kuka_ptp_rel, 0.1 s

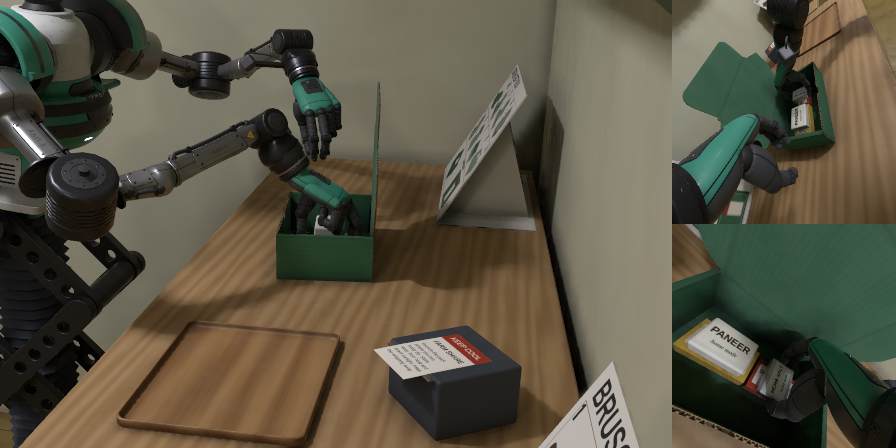R joints 59 33 -62 102 33 -78 51, 550 -72 43, 0 -1 -100, 99 12 0, 56, tips 15 10 124, 24 81 125, 6 81 125, -10 43 56, -22 42 51. L joints 55 56 -42 115 79 -71 -13, 483 152 146, 10 2 -100, -52 85 -4, 35, tips 15 -22 124, 24 -72 125, 6 -72 125, -10 -40 67, -21 -39 60. Torso joints 269. Base. Camera 770 -1414 533, -14 94 -32, 99 16 2

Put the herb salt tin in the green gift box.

R: PTP_REL {A1 -0.01, A2 0.03, A3 0.00, A4 0.11, A5 -0.03, A6 -0.06, A7 0.05}
R: GRIP(58.1)
R: SET_index({index_x -0.2, index_y 1.2, index_z 0.1})
R: SET_middle({middle_x 0.0, middle_y 1.1, middle_z 0.0})
L: PTP_REL {A1 -0.03, A2 0.08, A3 0.04, A4 0.11, A5 0.02, A6 0.02, A7 0.04}
L: GRIP(34.9)
